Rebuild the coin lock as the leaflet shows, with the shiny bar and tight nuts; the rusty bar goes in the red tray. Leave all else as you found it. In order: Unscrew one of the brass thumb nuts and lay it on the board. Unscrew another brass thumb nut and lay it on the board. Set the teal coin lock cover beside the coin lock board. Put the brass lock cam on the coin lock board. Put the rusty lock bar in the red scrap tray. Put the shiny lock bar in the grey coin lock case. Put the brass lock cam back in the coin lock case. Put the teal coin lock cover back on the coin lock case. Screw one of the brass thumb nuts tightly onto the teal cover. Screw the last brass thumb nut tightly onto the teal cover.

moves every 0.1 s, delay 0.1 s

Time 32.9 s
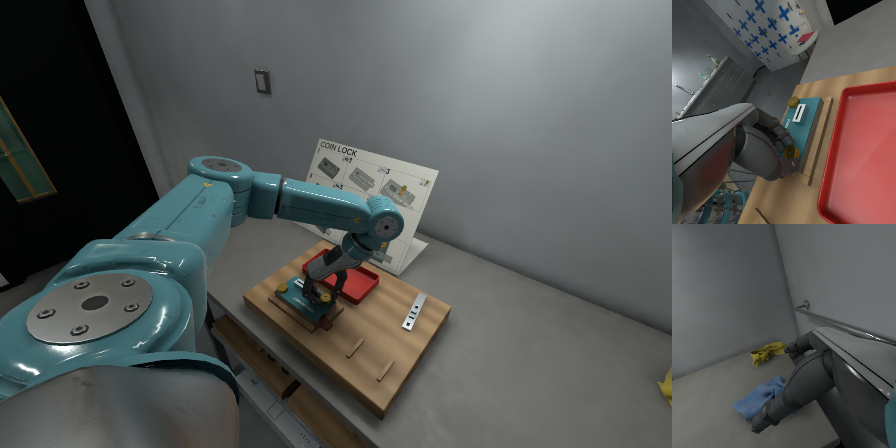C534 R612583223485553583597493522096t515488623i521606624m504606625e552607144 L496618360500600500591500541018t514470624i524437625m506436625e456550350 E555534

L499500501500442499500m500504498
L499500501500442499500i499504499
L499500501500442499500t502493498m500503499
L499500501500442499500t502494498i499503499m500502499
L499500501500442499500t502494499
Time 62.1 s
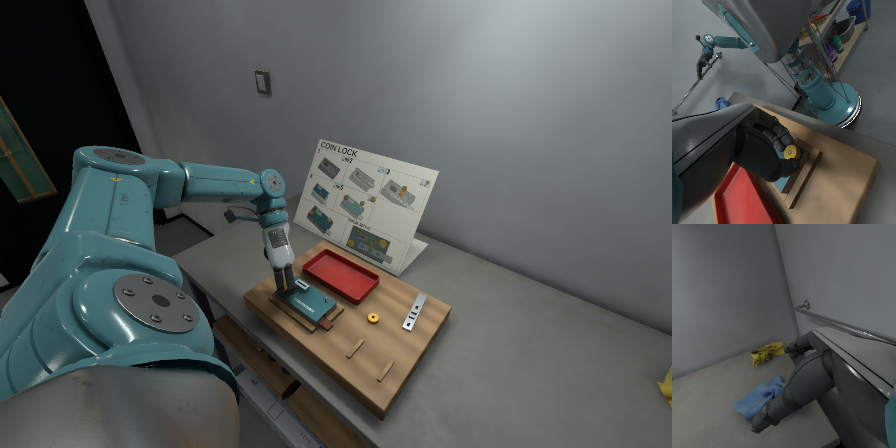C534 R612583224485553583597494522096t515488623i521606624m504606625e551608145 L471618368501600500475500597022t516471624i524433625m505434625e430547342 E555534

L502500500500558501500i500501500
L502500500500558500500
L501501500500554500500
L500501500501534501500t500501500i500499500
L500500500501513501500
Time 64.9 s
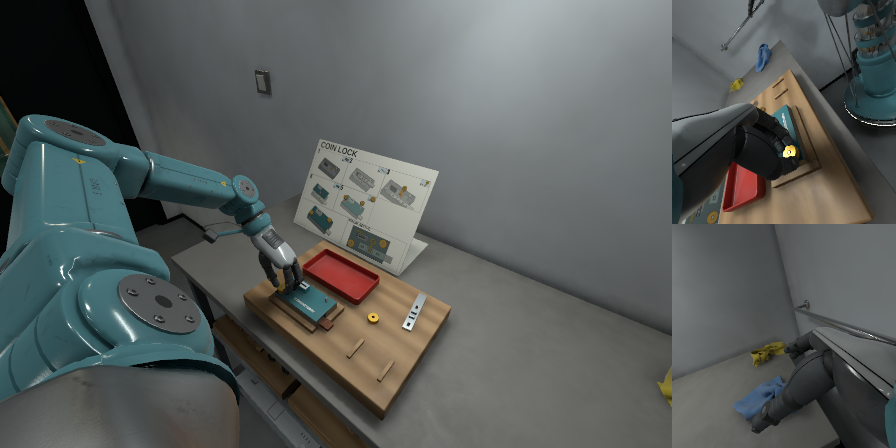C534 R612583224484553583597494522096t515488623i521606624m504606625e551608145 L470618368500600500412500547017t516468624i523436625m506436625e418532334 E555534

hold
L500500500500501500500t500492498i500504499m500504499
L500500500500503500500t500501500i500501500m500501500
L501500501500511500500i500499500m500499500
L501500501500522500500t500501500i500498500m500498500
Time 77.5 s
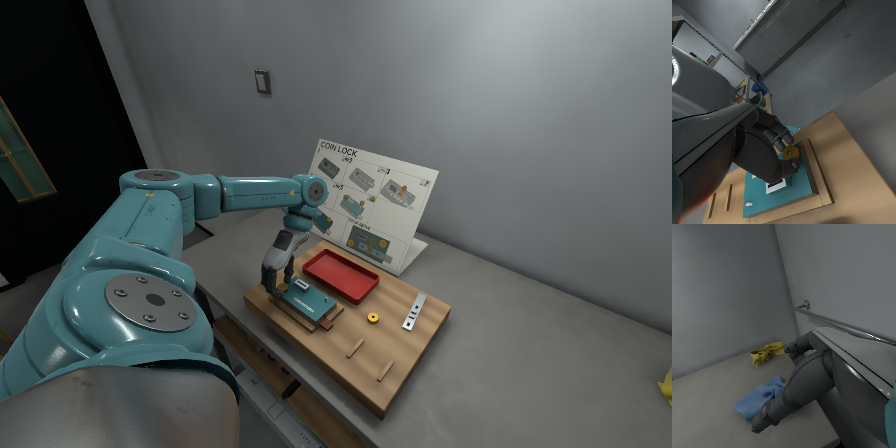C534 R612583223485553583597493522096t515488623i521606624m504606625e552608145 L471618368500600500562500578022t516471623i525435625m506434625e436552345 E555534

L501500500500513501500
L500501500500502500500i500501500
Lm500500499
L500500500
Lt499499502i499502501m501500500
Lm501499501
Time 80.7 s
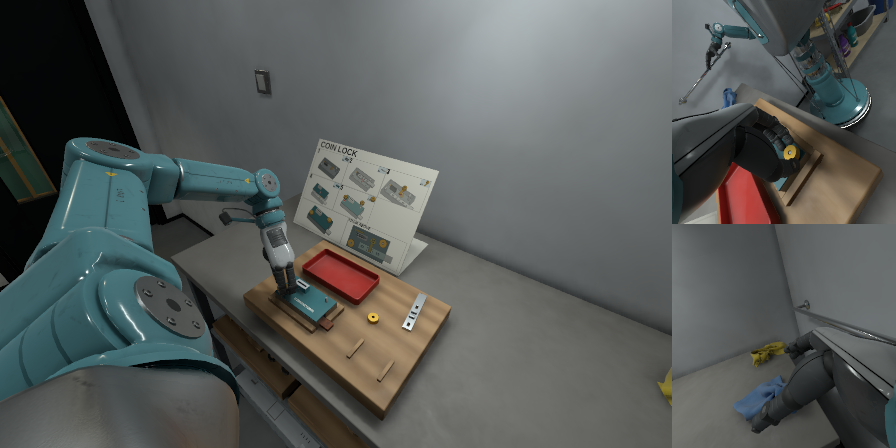C534 R612583223485553583597494522096t515488623i521606624m504606625e552608144 L471618368501600500465501594022t515471624i524434625m507433625e427544341 E555534

L501500500501558501500t500501500
L501500500501558501500e521517508
L501501500500558501500
L501501500500554501500t500501500
L501501499500535501500
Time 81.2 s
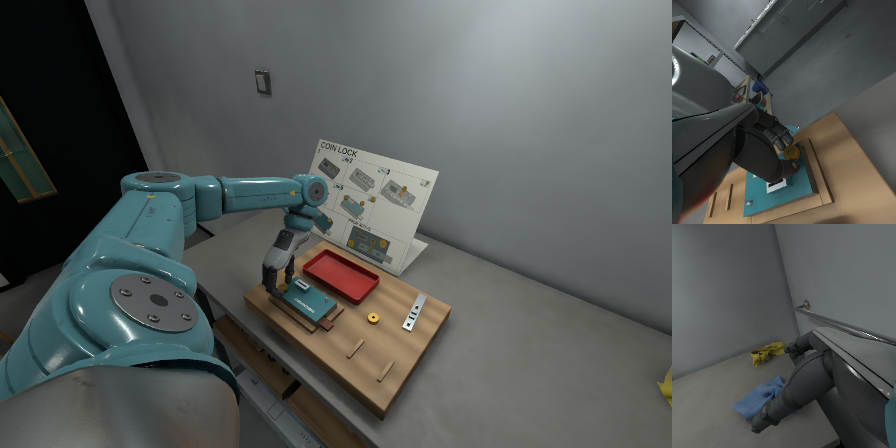C534 R613583224485553583597493522096t515488623i521606624m504606625e551608145 L471618369501600500562500578023t515472624i524434625m507433625e437553345 E555534

Lt500501500i500499500
hold
L500501500500500500500
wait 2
Lt500497500i500504500m500504500
L499500500500499500500i499502500m500502500
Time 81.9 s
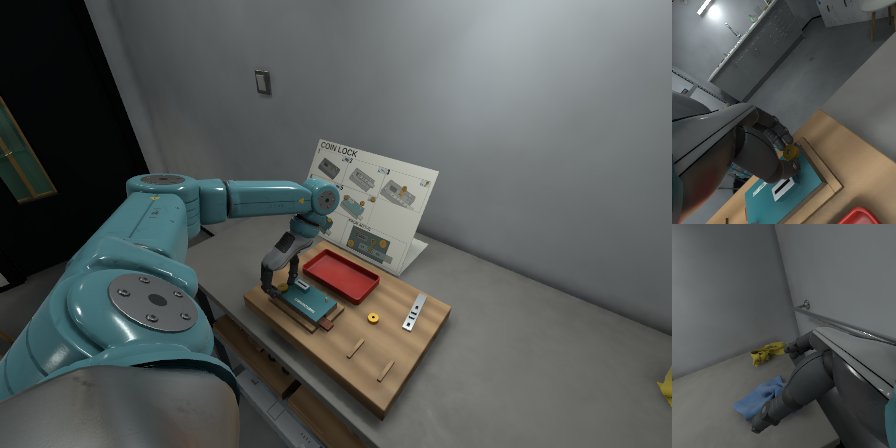C534 R613583224485553583597494522096t515488623i521606624m504606625e551608145 L471618368500600500571500570024t515472624i524434625m507434625e437553345 E555534

Lt501490498i499504499m499505498
L500500500500497500500t502485496i499506498m499507497
L500500500500489500500t501489497i499504499m500505498
L500500500500479500500t501489497i499505499m500506498
L499500500500463500500i499506499
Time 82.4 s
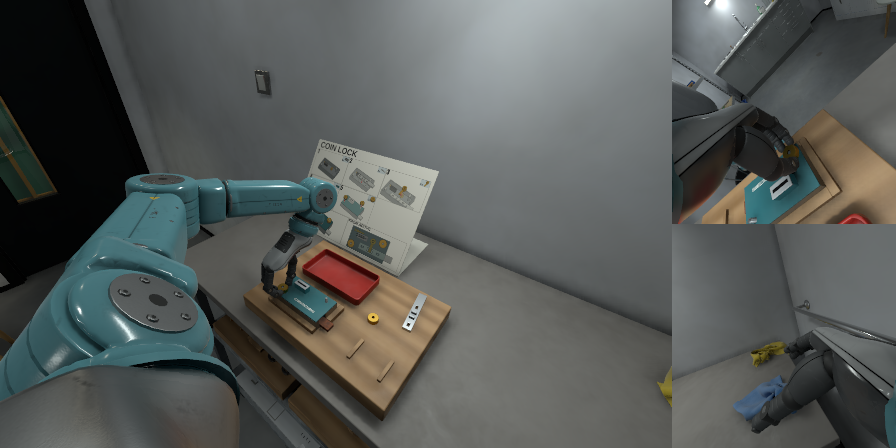C534 R612583224484553583597494522096t515488623i521606624m504606625e551608145 L471618368500600500559500581018t515469623i523436625m506436624e437553345 E555534

L499500500500450500500t501489497
L499500500500444500500t501487496i499506498m500506498
L499500500500443500500t502485495i499507498m500507498
L499500500500443500500t503483495i499508498m500508498
L500499500500443499500t503482494m500509497
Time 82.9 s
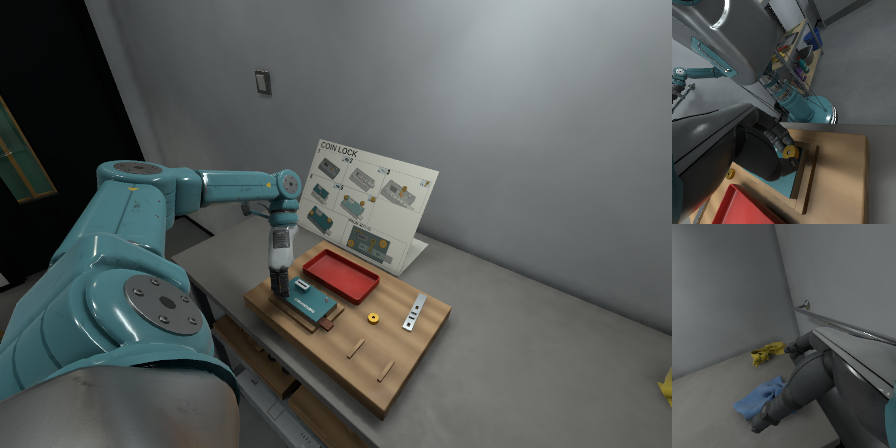C534 R613583224484553583597493522096t515488623i521606624m504606625e551608145 L471618368499600500465500594017t514468623i524437625m506436625e428544341 E555534

L500499500500442499500e476459483
L499500500500446500500m499508497
L499500500500466500500t502484495
L499500500500487499500
Lt502486495i498507497m500507497
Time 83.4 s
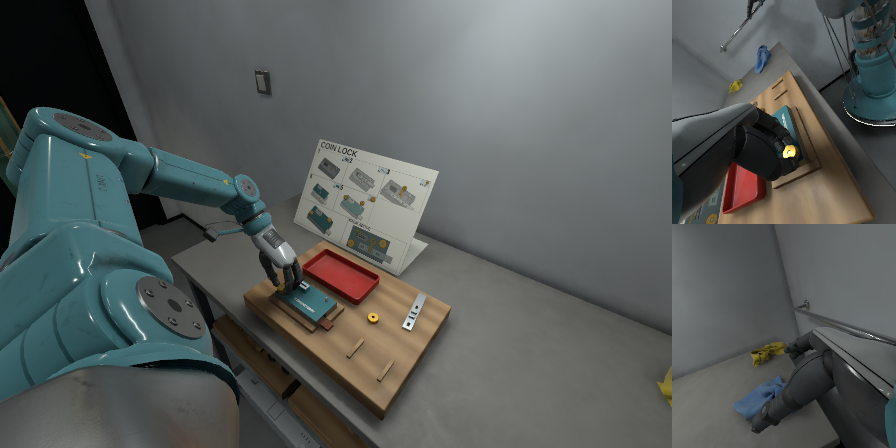C534 R612583224484553583597494522096t515488623i521606624m504606625e552608145 L470618368500600499412500547017t515468623i524437625m506437625e420530335 E555534

L500500500501500500500t502486496
hold
Lt502484495i499509498m500508497
Lt502483495
L500500500500501500500t501491498i499505499m500504499
L500500500500502500500t500501500i499500500m499500500
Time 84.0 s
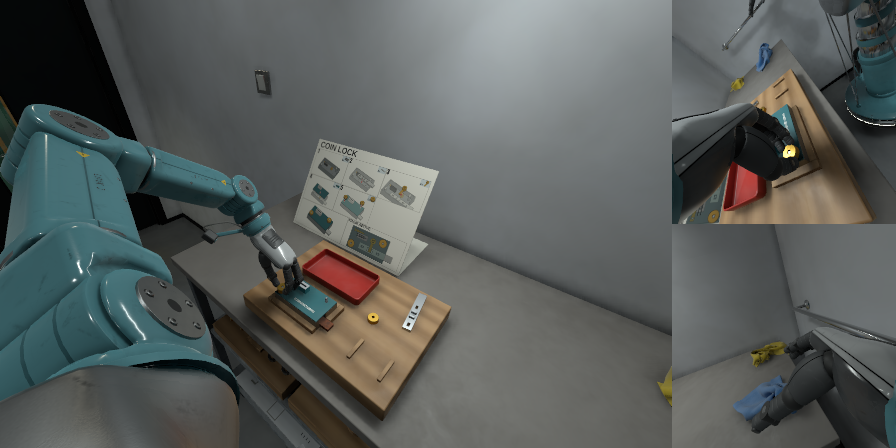C534 R612583224485553583597493522096t515488623i521606624m504606625e552608145 L471618368500600500412500547017t515468624i524436625m506436625e420529335 E555534

L500500500500507500500i499499500m500499500
L500499501500515500500t500501500i500498500m500498500
L500499501500529500500t500501500
L501500500500545500500i500500499
L501501500500554501500i500500499
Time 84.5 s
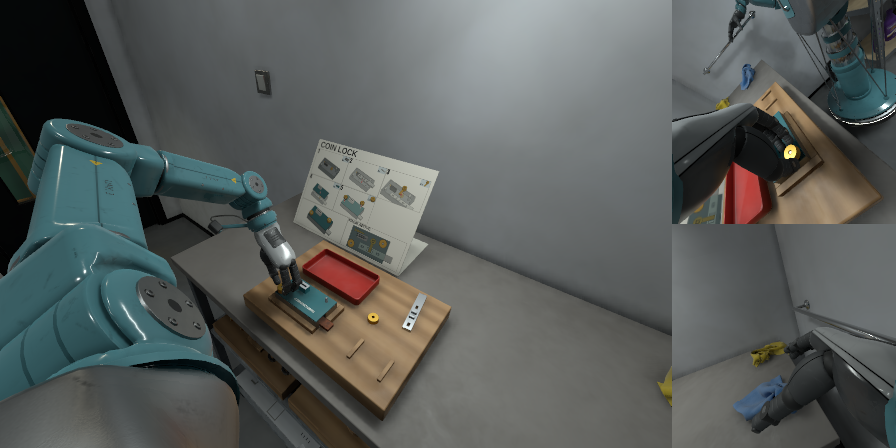C534 R612583224485553583597493522096t515488623i521606624m504606625e552608145 L471618368501600500439500579022t515471624i524434625m506434625e424537339 E555534

L501501500500557501500
L501500500500557501500i500501500
L501500500500557501500
L501500500500558501500e519515507
L501501500500558501500
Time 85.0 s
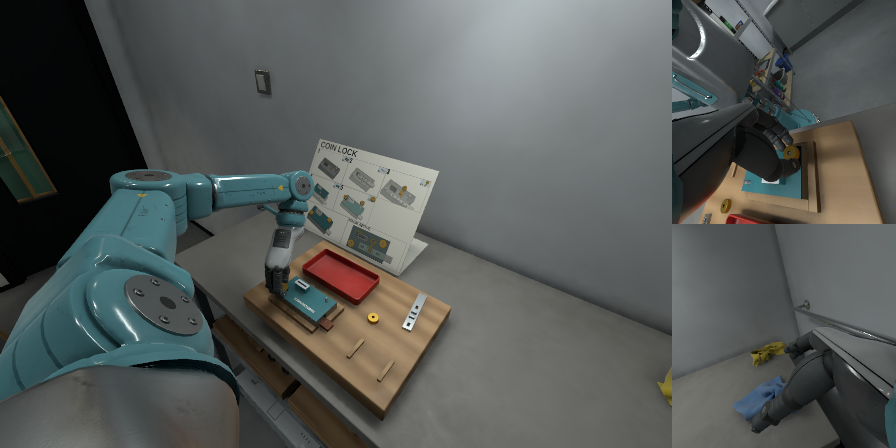C534 R612583223485553583597494522096t515488623i521606624m504606625e552608145 L471618368500600500536500593022t515471624i523435625m506434625e435552344 E555534

L502501500500546500500
L501501500500523500500
Li500501500
L500500500
hold
Lt500498500i500498500m500503500
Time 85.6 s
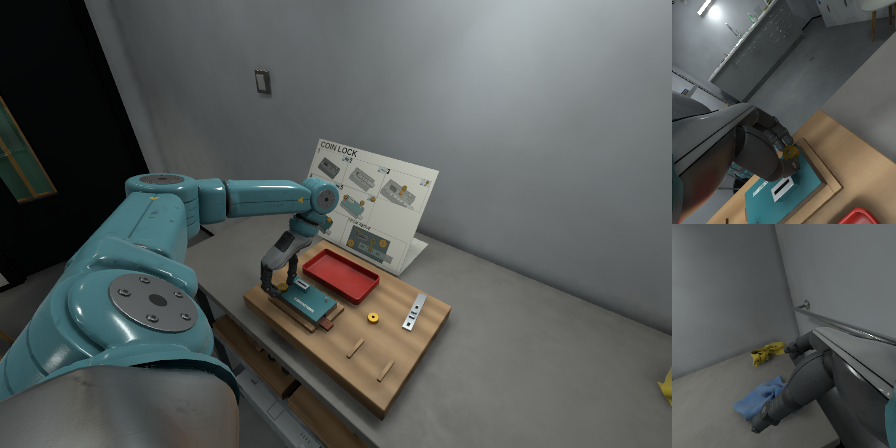C534 R612583223485553583597493522096t515488623i521606624m504606625e552608145 L471618368500600500571500571021t515471624i524434625m506435625e437553345 E555534

Lt501497499i500501500m500502499
Lt501492498i500503499m500504498
L500500500500499500500t501492498
L500500500500497500500t501492498i499503499m500504498
L500500500500489500500t501490497i499504499m500505498
L500500500500479500500t501488497i499505499m500506498
L499500500500463500500
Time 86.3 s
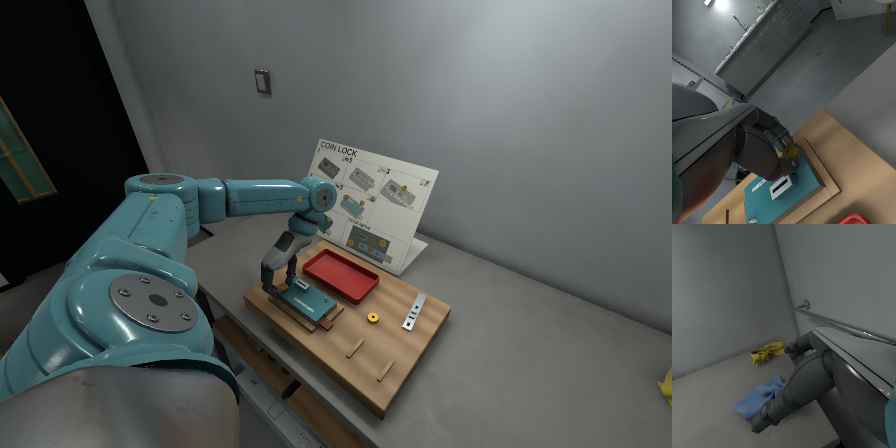C534 R612583223484553583597494522096t515488623i521606624m504606625e552608145 L471618368500600500559500581018t515468623i523435625m506435624e437553345 E555534

L499499500500450500500
L499499500500444500500t501487496i499506498m500507498
L499500500500443500500t501485495i499507498
L499500499500443500500t502483494i499508498m499508497
L500499499500442500500t502482494m499509497
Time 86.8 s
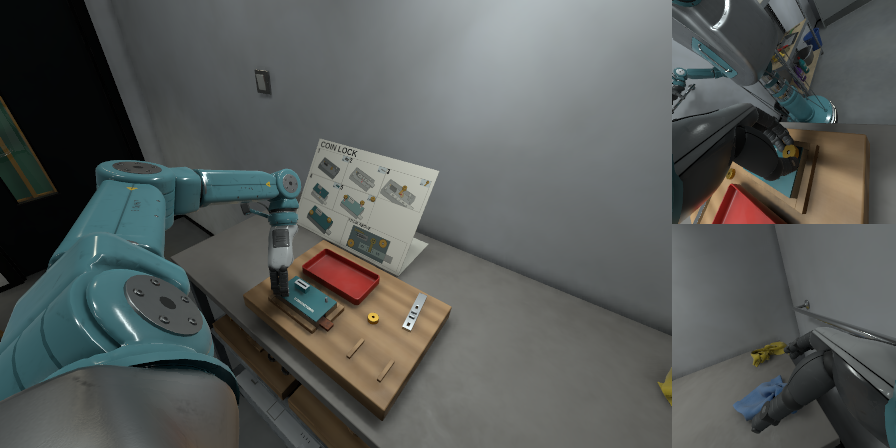C534 R612583223484553583597493522096t515488623i521606624m504606625e552608145 L471618368500600500466500594017t515468624i524436625m506436625e428544341 E555534

L500499499500442499500
L500499499500446499500e480461482
L499499500500466500500
L500500500500487499500
L500500500t501486495i499506498m500507497
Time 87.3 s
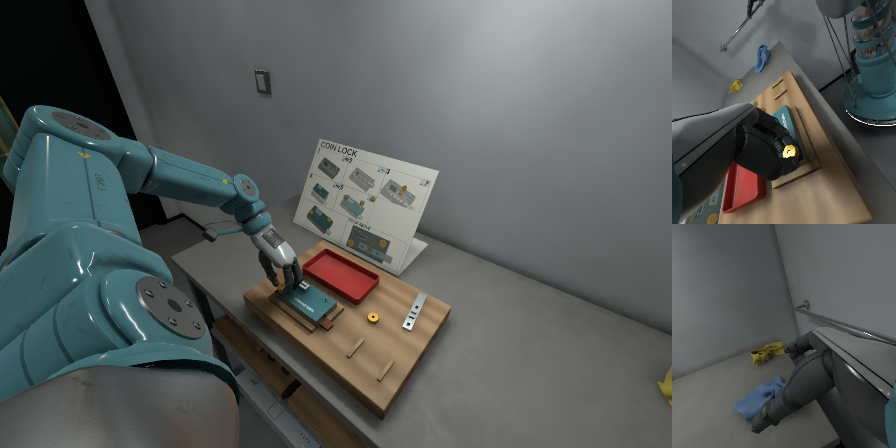C534 R612583223484553583597494522096t515488623i521606624m504606625e552608145 L470618368500600500412500547017t516468624i524436625m506436625e420529335 E555534

Lt500489497i499505499m500505498
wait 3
L501500500
hold
hold
L501500500500501500500t500494498i500502499m500502499
L501499500500503500500t500499500i500499500m500500501
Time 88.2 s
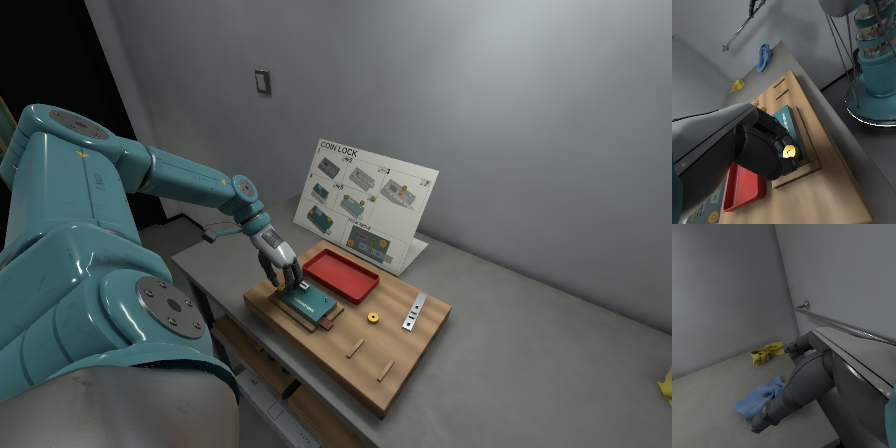C534 R612583223485553583597493522096t515488623i521606624m504606625e552608145 L471618368500600500412500547018t515469624i524436625m506436625e420529335 E555534

L501499500500511500500t500501500m500499500
L501499500500522500500t500501500i500498500m500498500
L501500500500537500500t500501500i500498500
L500500500500550501500i500499500m500498500
L500501500500557501500
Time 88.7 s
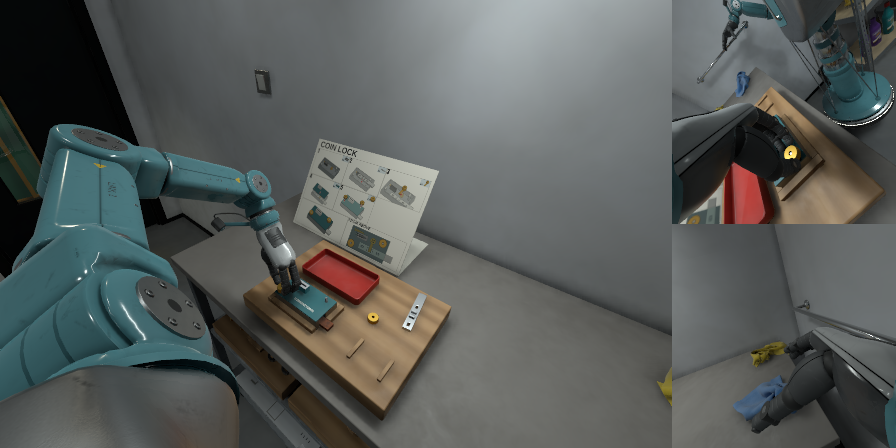C534 R612583223485553583597493522096t515488623i521606624m504606625e552608145 L471617368501600500446500584023t516472624i524433625m506434625e425539339 E555534

L500501500500558501500t499500499
L501500501500558501500
L501500500501558501500
L501500500501558501500
L500500500500554501500t500501501e511505504
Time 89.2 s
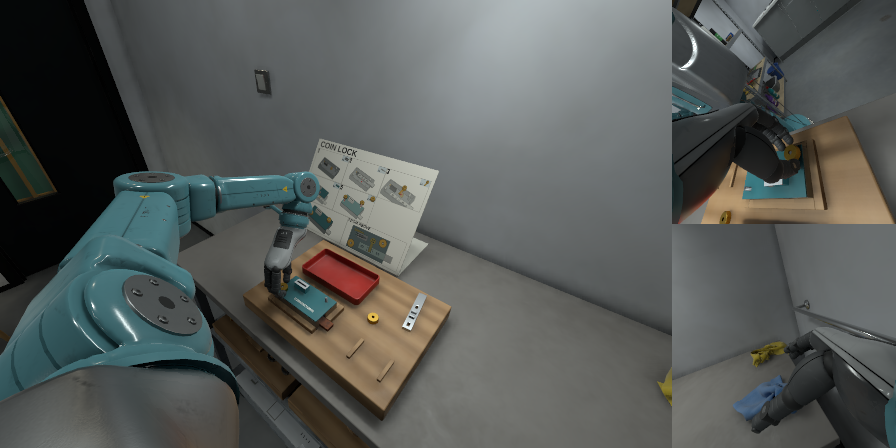C534 R612583223485553583597494522096t515488623i521606624m504606625e552608144 L471618368501600500546499589024t515472623i524434625m506433625e435553344 E555534

L500501500500535501500
Li500499500
hold
L500500500
L500500500500500500500t500501500
Lt500497500i500504500m500504500
Lt500494499i500502500m500502499
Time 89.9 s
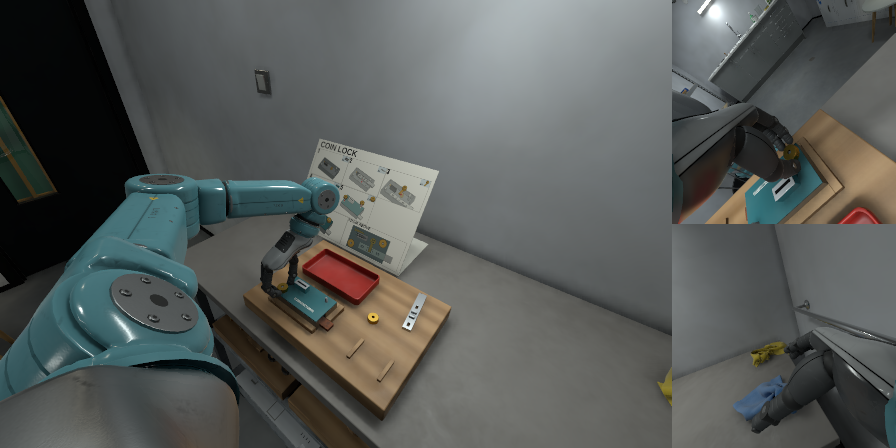C534 R612583223484553583597494522096t515488623i521606624m504606625e552608145 L471618368500600500571500571025t515473624i524433625m506433625e437553345 E555534

L500500500500499500500t500498500i500501500m500501500
Lt500497499i500501499m500502499
L500500500500493500500t501489497i499506498m500506498
L500500500500484500500t502482494i499509498m500509497
L499500500500471500500t502481494i499509498m500509497
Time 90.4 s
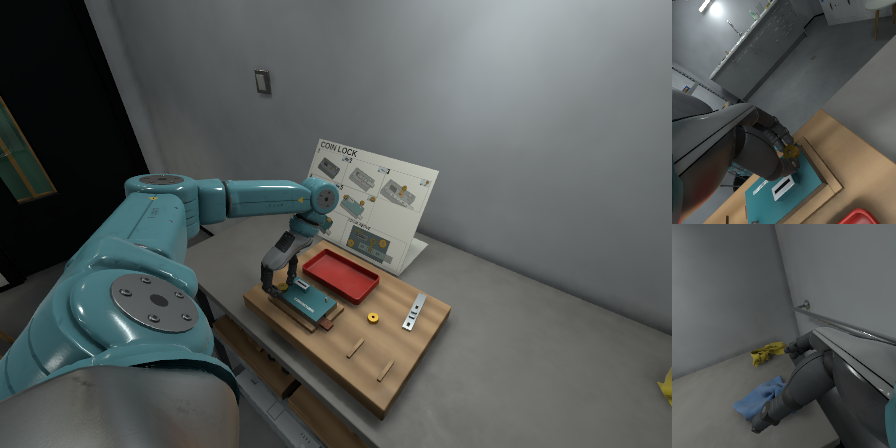C534 R612583223484553583597494522096t515488623i521606624m504606625e552608145 L471618368500600500565500576018t515469624i524436625m506436625e437553345 E555534

L499499500500456500500i499509498
L499499500500446500500
L499500500500443500500m500509497
L499499500500443499500m500508497
L500499500500443499500t503484495i498507498
